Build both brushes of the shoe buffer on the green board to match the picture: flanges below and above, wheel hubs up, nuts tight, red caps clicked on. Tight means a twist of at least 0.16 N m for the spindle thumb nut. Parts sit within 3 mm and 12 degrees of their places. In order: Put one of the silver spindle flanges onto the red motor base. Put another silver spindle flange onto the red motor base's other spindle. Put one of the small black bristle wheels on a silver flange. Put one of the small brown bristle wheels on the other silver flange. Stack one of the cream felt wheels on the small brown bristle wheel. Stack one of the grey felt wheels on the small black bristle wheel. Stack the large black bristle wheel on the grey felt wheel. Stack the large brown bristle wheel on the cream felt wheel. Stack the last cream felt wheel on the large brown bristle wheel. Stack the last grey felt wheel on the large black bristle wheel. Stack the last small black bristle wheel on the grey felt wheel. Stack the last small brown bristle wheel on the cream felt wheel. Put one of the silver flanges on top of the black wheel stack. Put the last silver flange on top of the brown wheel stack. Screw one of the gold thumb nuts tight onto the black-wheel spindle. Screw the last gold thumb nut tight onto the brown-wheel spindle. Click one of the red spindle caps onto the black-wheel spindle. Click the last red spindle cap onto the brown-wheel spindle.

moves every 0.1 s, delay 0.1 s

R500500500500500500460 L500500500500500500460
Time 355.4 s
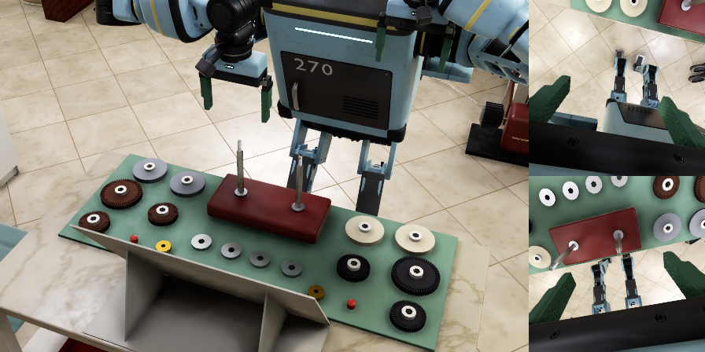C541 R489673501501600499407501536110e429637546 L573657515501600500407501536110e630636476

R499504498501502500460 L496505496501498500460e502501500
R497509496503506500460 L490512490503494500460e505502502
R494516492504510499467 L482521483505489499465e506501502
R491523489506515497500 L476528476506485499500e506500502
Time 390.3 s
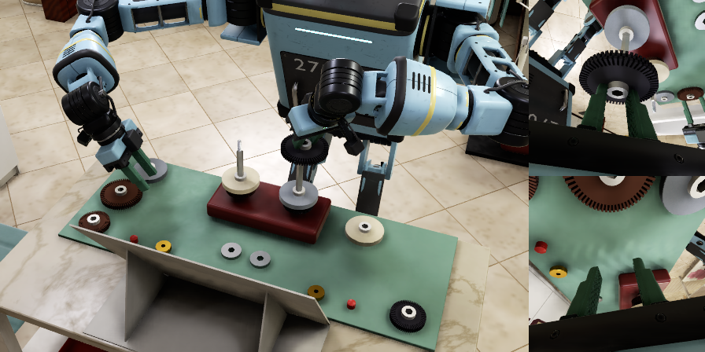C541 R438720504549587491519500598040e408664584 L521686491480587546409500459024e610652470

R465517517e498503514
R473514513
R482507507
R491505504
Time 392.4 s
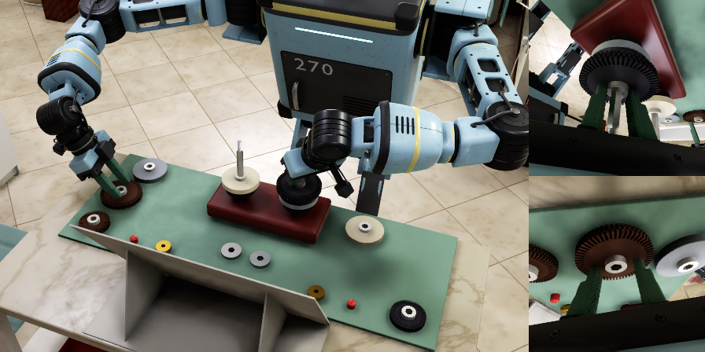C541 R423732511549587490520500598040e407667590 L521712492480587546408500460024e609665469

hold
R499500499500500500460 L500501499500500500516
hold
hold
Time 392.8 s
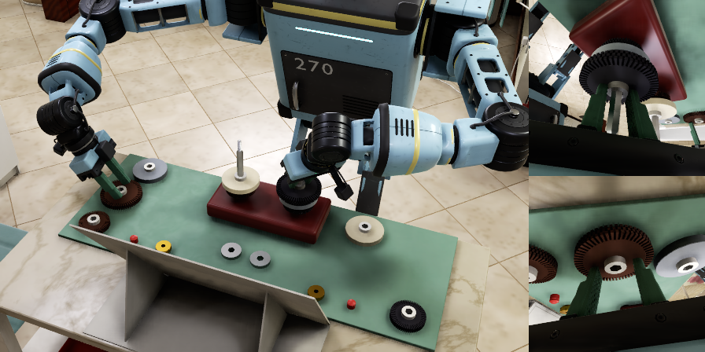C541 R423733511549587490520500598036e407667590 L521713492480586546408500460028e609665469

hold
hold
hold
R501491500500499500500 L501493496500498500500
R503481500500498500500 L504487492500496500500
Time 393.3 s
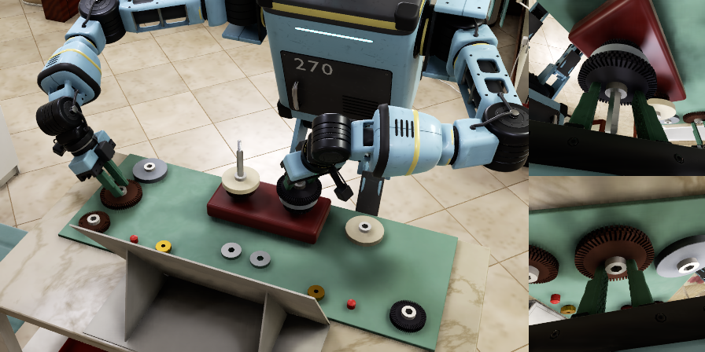C541 R423733511549587490520500598025e407667590 L521713492480586546408500460040e609665469

R514472498500497500500 L511486490500494500500
R526467496500496500500 L519491490500493500500
R533464495500496500500 L531500489500491500500
R536464495500496500500 L541509488500489500500
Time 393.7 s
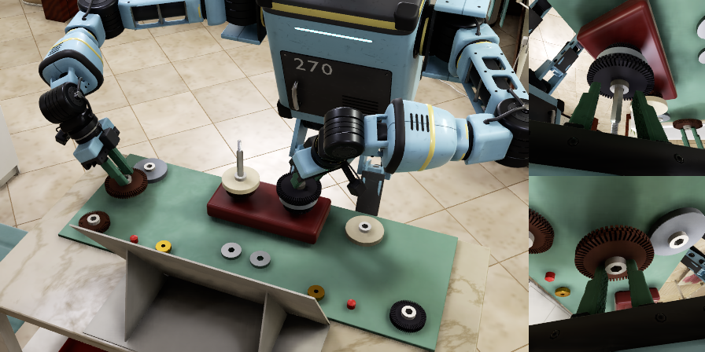C541 R429722510549587492515500599025e407664591 L525708488476587544412500452040e615663470

R537464495500495499500 L543518491500488500500
R537464495500495499500 L540525495500488500500e547507515
R537465496500495500500 L535533499500488500500e541508516
R537466496500495500500e503486483 L529536501500489500500
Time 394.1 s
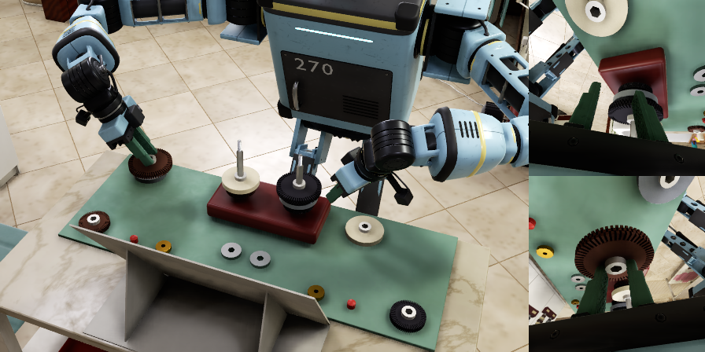C541 R445706508550587496508500600025e407660587 L543715484469587539422500437040e637666475

R538466496500495499500e504485481 L524533501500490500500
R539466495500495499500 L519525499500492500500
R541470495500495499500 L512516499500495500500
R542473495500496500500 L506508499500498500500
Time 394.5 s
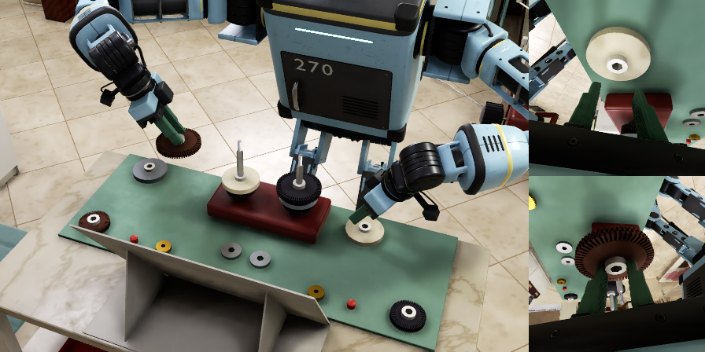C541 R462691507550587499501500600025e409654579 L555729484463586534432500426040e650670481

R545481494500496500500
R547489493500495499500e513490469
R541497494500496499500e512492474
R532502495500497500500
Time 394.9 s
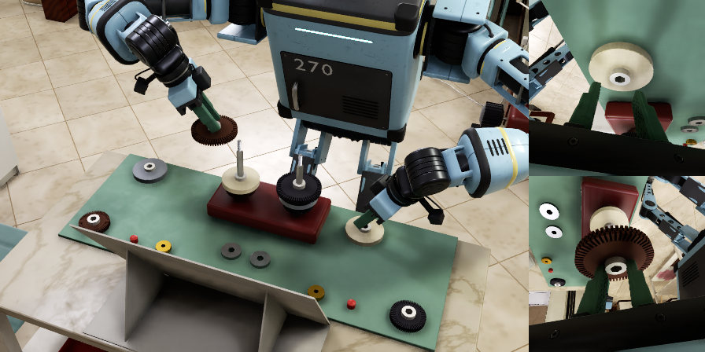C541 R481682505550587503493500600025e414649566 L556731484462586533434500425040e651671482

R519503496
R510502498 L500500500
hold
hold
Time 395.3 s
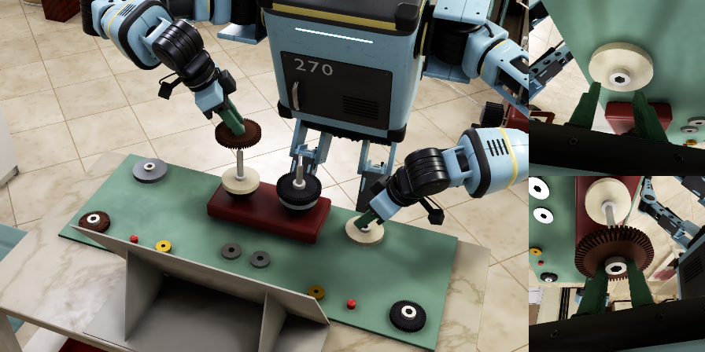C541 R491683503549587505491500600025e417648560 L556731484462586533434500425040e651671482

hold
R500504501500499499500 L500502500
R500508502 L499503500
R500513501 L499504500
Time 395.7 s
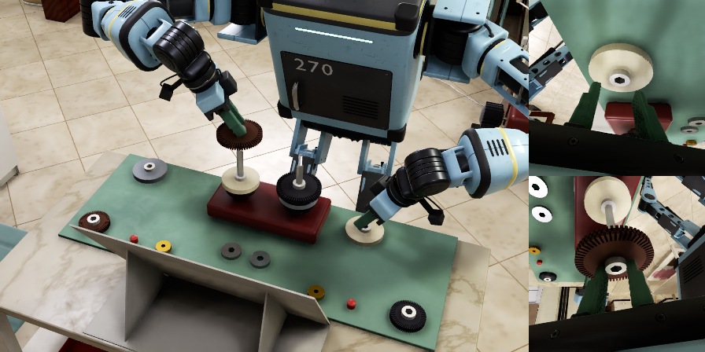C541 R491684503550587505490500600025e417649560 L556732484462587533434500425040e651671482

R499516500 L500505500500499500500
R500520501 L500505500
R500524501 L500504499
R500527500 L500505499
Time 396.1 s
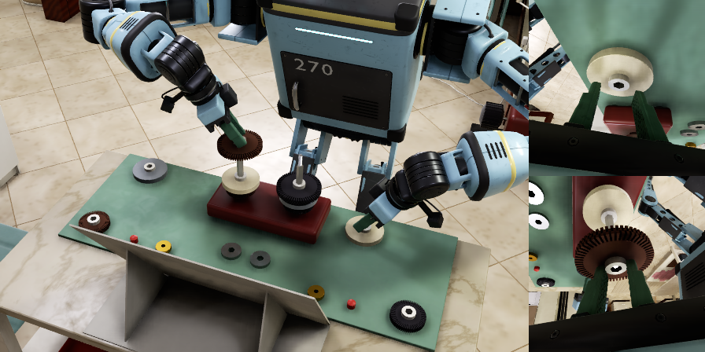C541 R491692503550586505490500599025e416653560 L556734484462586533434500425040e651672482

R500529500e499509501 L500505500
R500531501 L500504500
R500529501 L500503500
R500520501 L500503500
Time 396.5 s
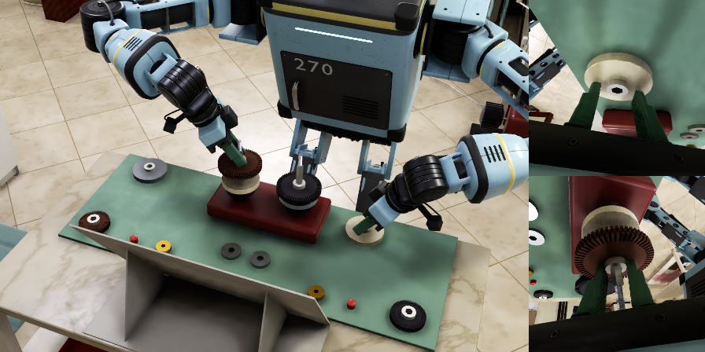C541 R491705503550586505490500600025e416657560 L556736484462586533434500425040e651673482

R500510501500499500500
hold
hold
R500500501500500500516 L500500501500500500460
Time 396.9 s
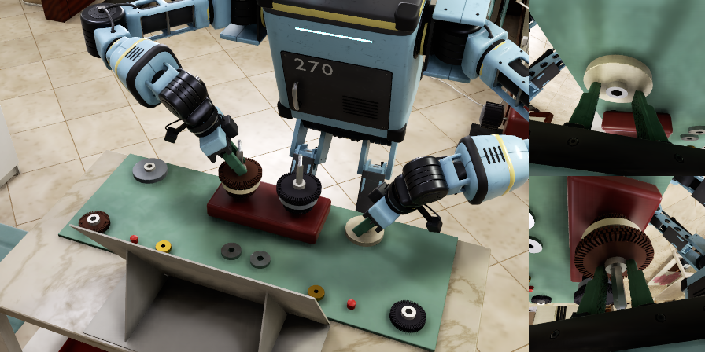C541 R491709503550586505489500599025e416660561 L556736484462586533434500425040e651673482

hold
hold
hold
R500500499
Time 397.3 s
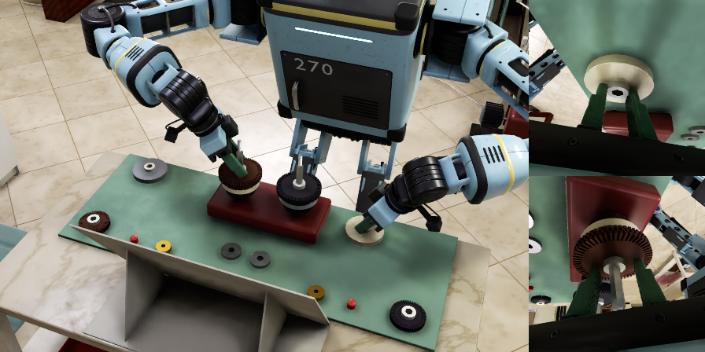C541 R491709504550586505489500599041e416660561 L556736484462586533434500425024e651673482

hold
hold
hold
R496492500 L500488500500502499500
R491486499500501500500 L499475499500503499500
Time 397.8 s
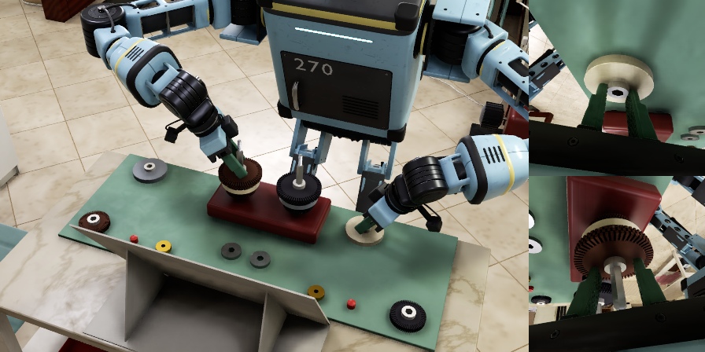C541 R491709503550586505490500599041e416660561 L556736484462586533434500425024e651673482

R483487498500502500500 L495463497500505500500
R475493500 L491455495500506500500
R465501503500502500500 L486451493500507500500
R457509507e489502527 L482451493500507500500e480479488
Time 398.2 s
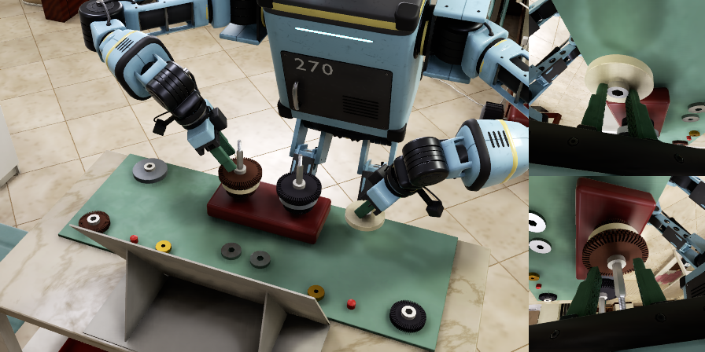C541 R484704503550586504491500600041e414659565 L554721483465587535429500429024e648668480

R456514514500502501500e489503532 L478453494500507500500e474478486
R459516521500503501500e489505536 L474456495500506500500e469481487
R464518528501503500500e491506540 L470459498501506500500e464483487
R467518531500502500500e493505541 L465462501500506500500e459482488
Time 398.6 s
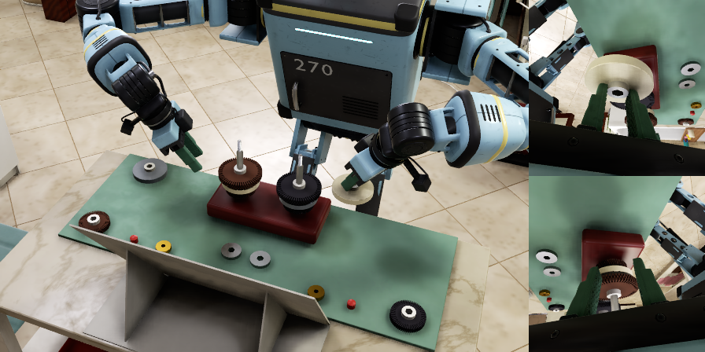C541 R466710509550587502495500600041e409661579 L544701479469587539423500437024e637659474

R468521531500502500500e495505540 L460469506500507500500e455484490
R467521530500502500500 L457475510500507500500e453486493
R466520529500502500500 L455482515500506500500e452488496
R466521527501502500500 L454490520500506500500e452491499
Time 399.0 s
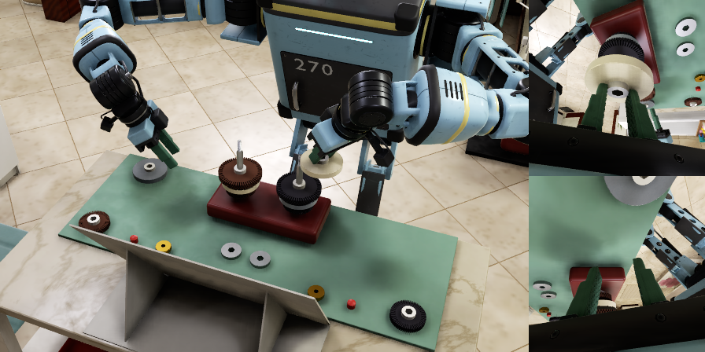C541 R451718522550586500499501600041e407663597 L527686481473587542416501445024e617652470

R471518521501502501500 L455497524500506501500
R476513513500502501500 L456500526500506501500
R485510508 L457504528500506500500
R493505504 L459506528500506500500
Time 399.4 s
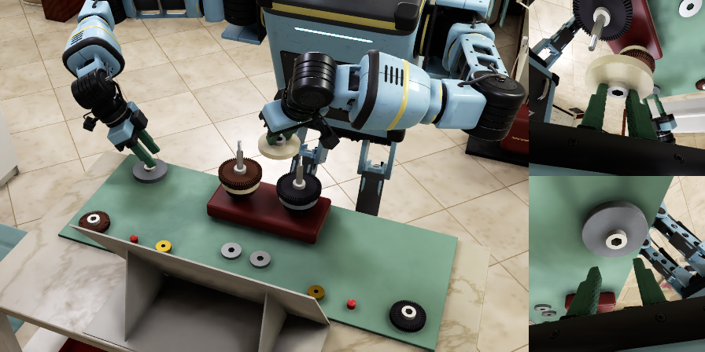C541 R438726531550587499502500600041e407663607 L507684492477587545412501453024e596649471

R497502501 L465506524500505501500
L473506519500504501500
L484504511
L492502505
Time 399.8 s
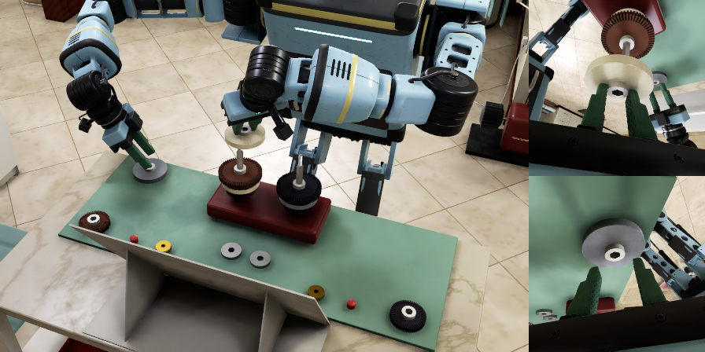C541 R436728532550587499502500600041e407664608 L492686502481587546408501461024e578650475

L497500501500500500500
L499500500
hold
hold
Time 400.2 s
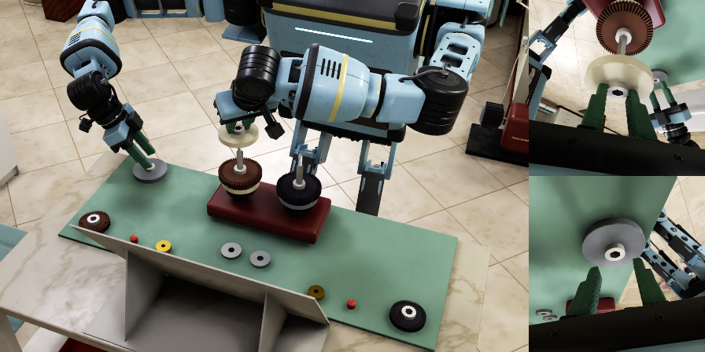C541 R436728532550587499502500600041e407664608 L489687503481587546408501461024e576650476

R500502501 L501504501
R500503501 L502509501
R500504500 L501513500
R500505500 L500516500
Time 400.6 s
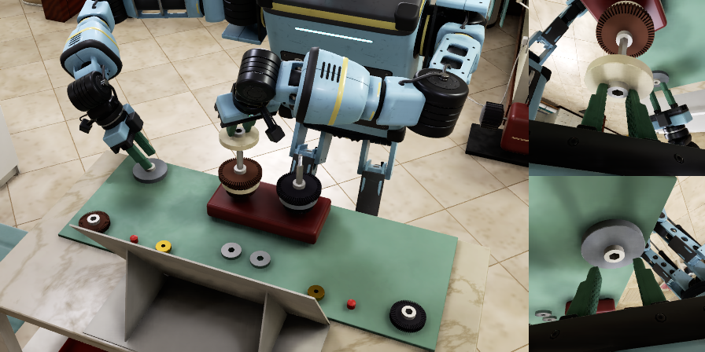C541 R436729532550587499502500600041e407664608 L490689504481587546408500461024e577651476

R500506500 L500521500e504507498
R500505500 L500523500
R500505500 L500521499
R500505500 L500520499
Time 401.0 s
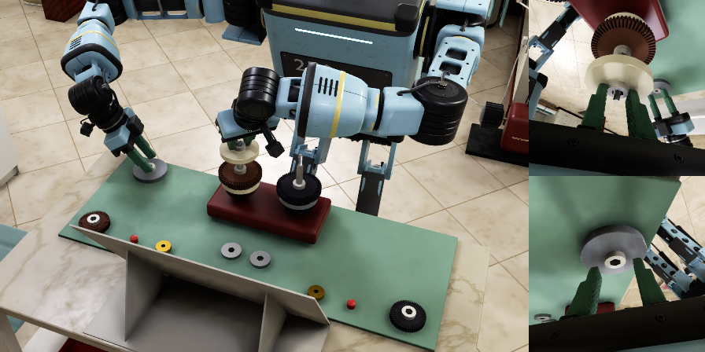C541 R436731532550587499502500600041e407665608 L490699504481587546408501461024e577655475

R500505500 L500520499
R500504500 L500519499
L500514499499499500500
R500501500 L500508499
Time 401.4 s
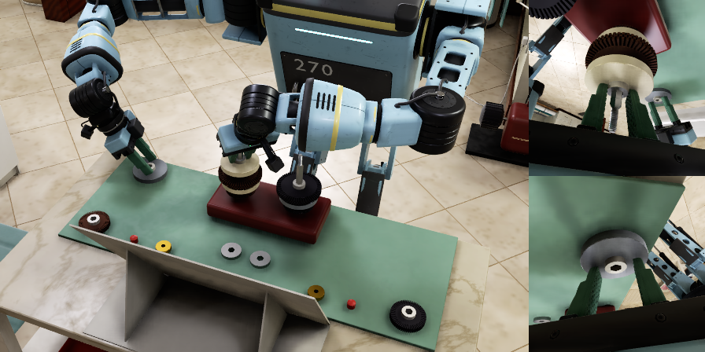C541 R436733532550587499502500600041e407665607 L490707504481587546408501461024e577660475

L500503499
hold
L500501499
R500501500501500500460 L500501499500500500516
hold
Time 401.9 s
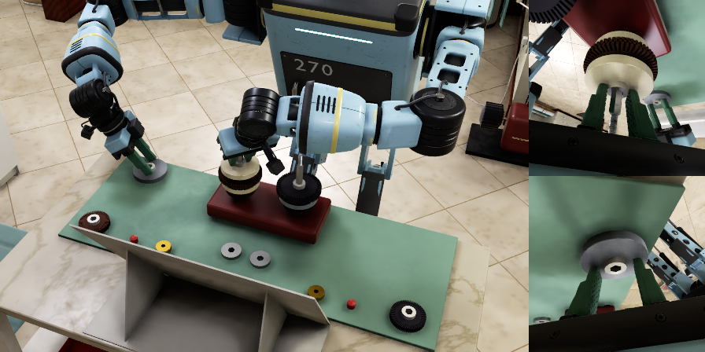C541 R436733532550587499502500600041e407665607 L490708504481587546408500461024e578661475

R500500499
hold
hold
hold
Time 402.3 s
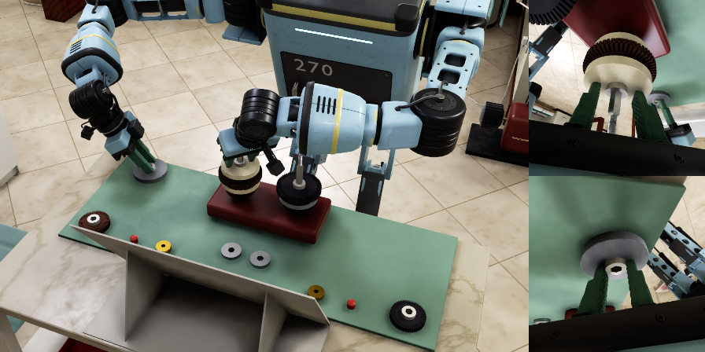C541 R436733532550587499502499600024e407665607 L490708504480587546408500461040e578661475

R501490500 L501493497
R504479499499499500500 L505486492500499500500
R514470496499497500500 L512487484500498500500
R526465493500497499500 L521494477500498500500
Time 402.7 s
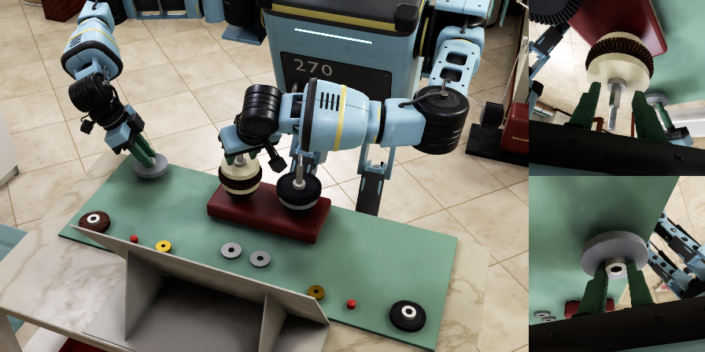C541 R438727532550587499501500600024e407664608 L491704501480587546408500460040e579659474

R534464491500496499500 L530502470500497500500
R538463491500496500500e499492483 L536508466500497500500
R540463492500496500500e499489480 L539511464500497500500
R540465492500496499500 L539511464500496500500
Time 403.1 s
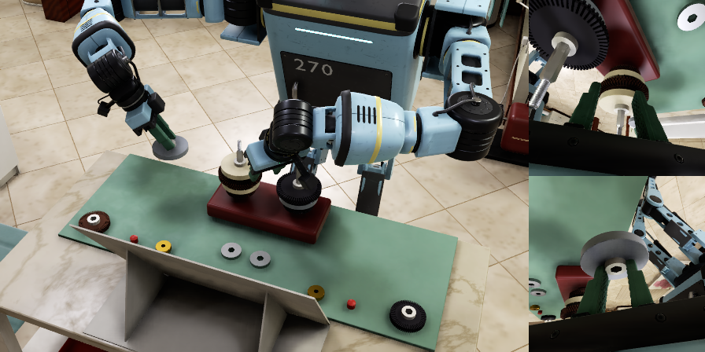C541 R453711529549587502495501600024e407662603 L505706488478587545410500456040e592660471

R540466492500496499500 L539512465500496500500
R541466491500496500500 L538511465500497500500e536503500
R542468490500496500500 L538513464500497500500
R543469488500496499500 L538513464500496500500
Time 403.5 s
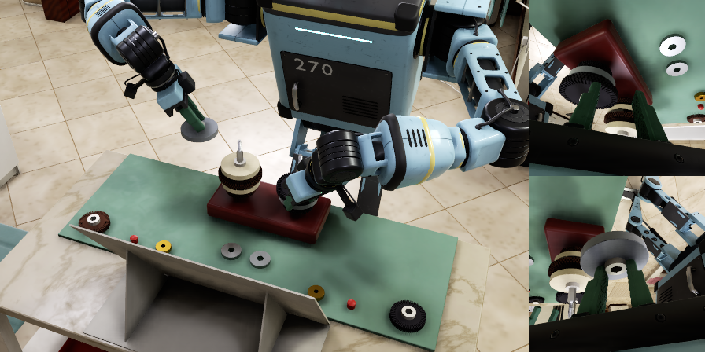C541 R471696525549587505489500599024e407657591 L522711472475587544413500451040e608663469

R543472485500496499500 L538515464500496500500
R544475482500496499500e514484454 L538514464499496500500
R544480478500496499500e518483453 L538515464499496500500
R543484475500496500500 L538515465500497500500
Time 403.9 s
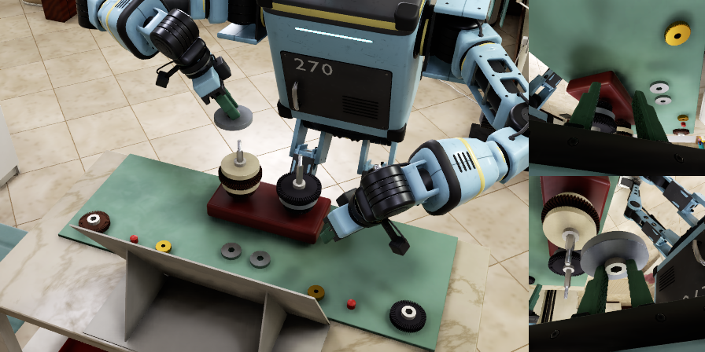C541 R490684518549587509482500598024e411651572 L539718456473587542416500446040e621666470

R543490470500496500500 L537516465500497500500
R541496467499496499500 L537517465500496499500
R539501464499496499500e532496457 L538517464499496500500
R536504464499497500500e534497460 L537516466499496500500
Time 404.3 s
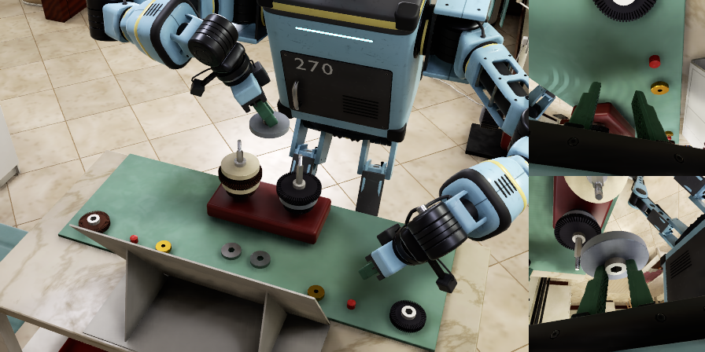C541 R509680505549586512476500597024e423646551 L556725441471587541419500441040e627669472

R530506469499497500500e530500468 L530515472500497500500e499502500
R523506476 L523512479500498500500
R514504485499499500500 L513506487
R506503493500499500500 L506505495
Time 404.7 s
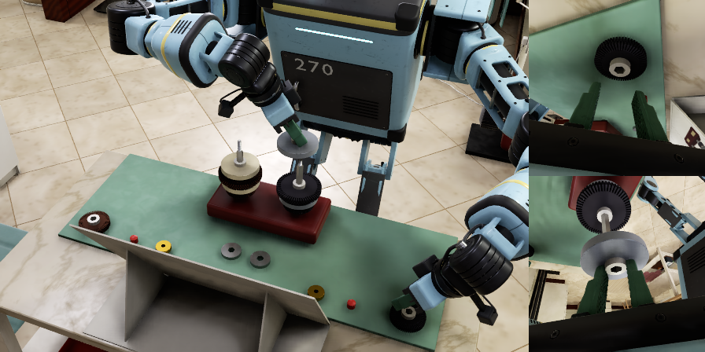C541 R521682492548587514472500596024e437646536 L569730430468586539422500438040e627670472

R502501497 L502502498
hold
L500500500500499499500
hold
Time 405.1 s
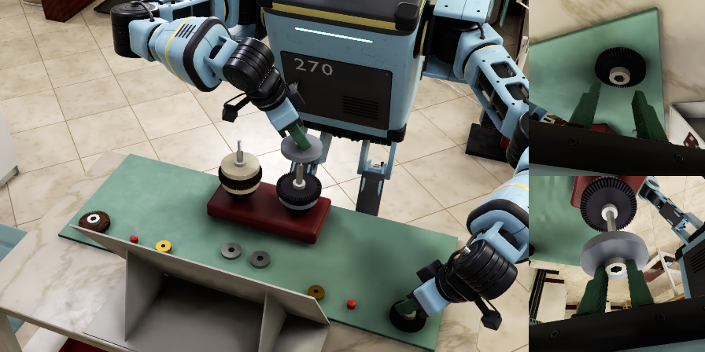C541 R522683491548587514471500596024e439646534 L570731429469586539422500438040e627671472

hold
R499504501 L500502500
R499509502 L500503500
R500513501 L500505500
